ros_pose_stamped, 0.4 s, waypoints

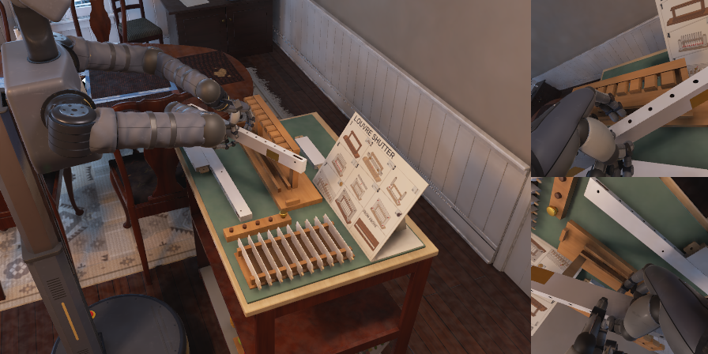R 559 45 232, 100 -5 -7, -7 1 -100, 22, tips 14 23 124, 15 75 125, 7 45 63, -10 43 56, -22 42 51. L 579 30 252, 6 -3 -100, -90 -43 -4, 39, tips 15 -20 124, 24 -74 126, 6 -74 125, -10 -40 66, -21 -39 59. Base. Camera 79 -1298 1191, 31 71 -63, 91 -41 -1
right_pose: {position: {x: 0.5587, y: 0.0451, z: 0.2323}, orientation: {x: -0.503, y: 0.533, z: -0.492, w: 0.469}}
right_gripper: {position: 0.0219}
right_thumb: {thumb_x: 0.0142, thumb_y: 0.0229, thumb_z: 0.1242}
right_index: {index_x: 0.0148, index_y: 0.0748, index_z: 0.1252}
right_middle: {middle_x: 0.0065, middle_y: 0.0446, middle_z: 0.0632}
right_ring: {ring_x: -0.0100, ring_y: 0.0431, ring_z: 0.0557}
right_little: {little_x: -0.0218, little_y: 0.0416, little_z: 0.0509}
left_pose: {position: {x: 0.5786, y: 0.0303, z: 0.2521}, orientation: {x: -0.846, y: 0.532, z: -0.035, w: 0.003}}
left_gripper: {position: 0.0393}
left_thumb: {thumb_x: 0.0147, thumb_y: -0.0197, thumb_z: 0.1244}
left_index: {index_x: 0.0241, index_y: -0.0741, index_z: 0.1256}
left_middle: {middle_x: 0.0064, middle_y: -0.0739, middle_z: 0.1254}
left_ring: {ring_x: -0.0101, ring_y: -0.0401, ring_z: 0.0662}
left_little: {little_x: -0.0212, little_y: -0.0391, little_z: 0.0592}
base: {forward: 0.0000, left: 0.0000, turn_left: 0.000}

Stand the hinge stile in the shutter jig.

right_pose: {position: {x: 0.5584, y: 0.0454, z: 0.2333}, orientation: {x: -0.503, y: 0.533, z: -0.493, w: 0.469}}
right_gripper: {position: 0.0065}
right_thumb: {thumb_x: 0.0158, thumb_y: 0.0451, thumb_z: 0.1182}
right_index: {index_x: 0.0186, index_y: 0.0481, index_z: 0.1180}
right_middle: {middle_x: 0.0066, middle_y: 0.0447, middle_z: 0.0632}
right_ring: {ring_x: -0.0102, ring_y: 0.0434, ring_z: 0.0555}
right_little: {little_x: -0.0214, little_y: 0.0416, little_z: 0.0510}
left_pose: {position: {x: 0.5786, y: 0.0304, z: 0.2498}, orientation: {x: -0.821, y: 0.570, z: -0.011, w: 0.035}}
left_gripper: {position: 0.0390}
left_thumb: {thumb_x: 0.0146, thumb_y: -0.0200, thumb_z: 0.1244}
left_index: {index_x: 0.0241, index_y: -0.0740, index_z: 0.1256}
left_middle: {middle_x: 0.0064, middle_y: -0.0741, middle_z: 0.1254}
left_ring: {ring_x: -0.0101, ring_y: -0.0402, ring_z: 0.0659}
left_little: {little_x: -0.0208, little_y: -0.0390, little_z: 0.0592}
